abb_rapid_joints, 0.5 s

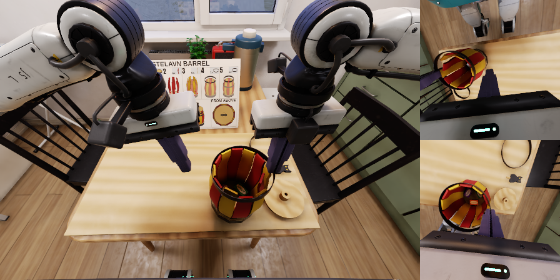R joints 105 40 -89 121 -72 97 80, 343 -147 226, -5 -6 -100, 3 -100 6, 3. L joints 88 32 -69 122 -81 96 -88, 341 55 234, 0 -20 -98, -4 98 -20, 0. Torso joints 322. Base. Head 0 49. Camera 148 0 538, 66 0 -75, 0 -100 0
T_ROB_R: MoveAbsJ [105.1,39.7,-89.0,120.9,-72.4,97.2,80.2], vmax, fine, tool0;
T_ROB_R: g_MoveTo 2.6;
T_ROB_L: MoveAbsJ [87.6,32.3,-68.9,121.7,-81.3,96.4,-87.5], vmax, fine, tool0;
T_ROB_L: g_MoveTo 0.0;
Set_torso [321.8];
Set_base [0.0,0.0,0.0];
Set_head [-0.1,48.7];

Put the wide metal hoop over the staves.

T_ROB_R: MoveAbsJ [105.1,41.2,-88.9,123.3,-75.2,95.9,80.7], vmax, fine, tool0;
T_ROB_R: g_MoveTo 0.0;
Set_base [-0.2,0.0,0.0];
Set_head [-0.3,48.7];
